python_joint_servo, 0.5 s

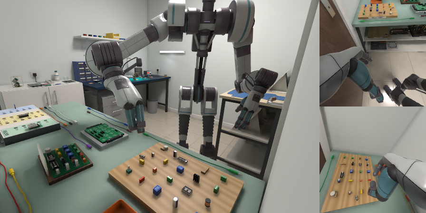R joints 43 52 -39 95 70 -58 1, 692 -287 157, -8 17 -98, 89 46 1, 9, tips 24 38 133, 26 79 135, 9 54 93. L joints -22 19 5 138 38 -91 10, 255 187 50, -40 -26 -88, -91 25 34, 119, tips 21 14 152, 30 -130 154, 6 -130 154. Torso joints 569. Base. Camera 1132 -182 376, -95 -8 -31, -9 100 2
right.servo_j([0.744, 0.900, -0.679, 1.660, 1.222, -1.017, 0.024])
right.gripper.move(0.009)
right.move_thumb(0.024, 0.038, 0.133)
right.move_index(0.026, 0.079, 0.135)
right.move_middle(0.009, 0.054, 0.093)
left.servo_j([-0.378, 0.326, 0.081, 2.416, 0.656, -1.590, 0.169])
left.gripper.move(0.119)
left.move_thumb(0.021, 0.014, 0.152)
left.move_index(0.030, -0.130, 0.154)
left.move_middle(0.006, -0.130, 0.154)
torso.move(0.569)
base.move(0.000, 0.000, 0.000)

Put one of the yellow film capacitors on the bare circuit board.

right.servo_j([0.751, 0.767, -0.683, 1.312, 1.580, -1.121, -0.589])
right.move_thumb(0.024, 0.037, 0.133)
right.move_middle(0.008, 0.054, 0.093)
left.move_thumb(0.021, 0.013, 0.152)
